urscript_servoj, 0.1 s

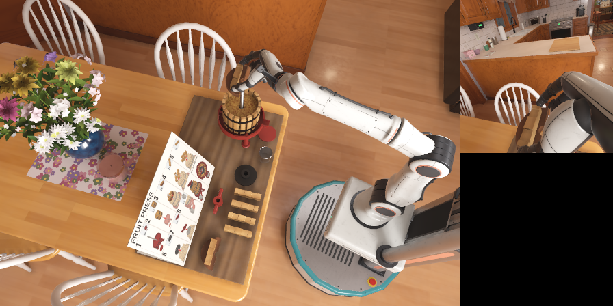R joints -3 0 86 -56 61 93, 729 -62 1160, 69 16 -70, 22 -97 0, 61, tips 22 11 177, 22 122 178, 9 64 89, -14 60 80, -31 59 72. Torso joints 318. Base. Camera 429 574 2086, 19 -35 -92, -88 -47 0
servoj([-0.0552, 0.0032, 1.4945, -0.9721, 1.0578, 1.6177])
rq_move(141)
set_thumb([0.022, 0.011, 0.177])
set_index([0.022, 0.122, 0.178])
set_middle([0.009, 0.064, 0.089])
set_ring([-0.014, 0.060, 0.080])
set_little([-0.031, 0.059, 0.072])
set_torso([0.318])
set_base([0.000, 0.000, 0.0000])

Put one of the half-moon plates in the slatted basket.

servoj([-0.0580, 0.0012, 1.5298, -0.9952, 1.0274, 1.6718])
rq_move(170)
set_thumb([0.022, 0.031, 0.176])
set_index([0.023, 0.103, 0.177])
set_middle([0.009, 0.063, 0.090])
set_ring([-0.015, 0.060, 0.079])
set_little([-0.030, 0.059, 0.073])
